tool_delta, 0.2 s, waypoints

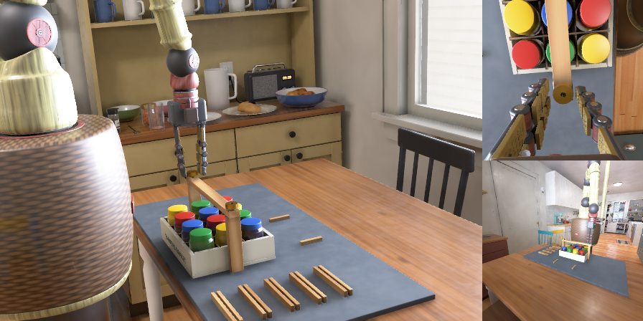R -157 419 1491, 0 100 -1, -94 -1 -34, 35. Camera 608, -2 26 96, 100 7 0

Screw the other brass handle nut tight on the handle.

R500500500500500394500
